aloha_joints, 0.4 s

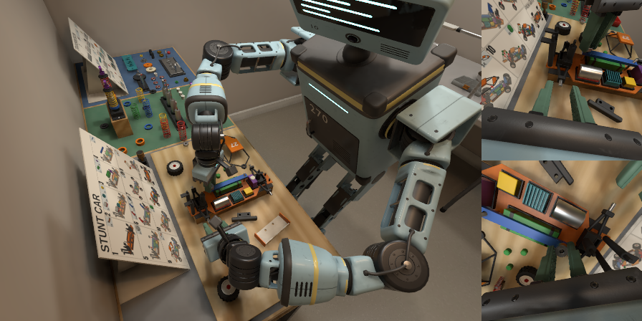R joints 121 11 -105 78 -81 78 -63, 542 -24 100, 0 0 -100, 78 63 0, 20. L joints 90 37 -72 74 124 -60 107, 589 101 88, 0 -85 -53, -100 0 -1, 30. Torso joints 424. Base. Camera 709 437 742, -35 -59 -73, -88 47 4
[1.564, 0.638, -1.251, 1.286, 2.167, -1.039, 1.863, 0.27, 2.118, 0.187, -1.837, 1.361, -1.406, 1.359, -1.107, 0.18, 0.424, 0.000, 0.000, 0.000]

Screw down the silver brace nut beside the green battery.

[1.569, 0.640, -1.250, 1.290, 2.166, -1.039, 1.867, 0.27, 2.156, 0.177, -1.889, 1.362, -1.357, 1.323, -0.177, 0.00, 0.423, 0.000, 0.000, 0.000]
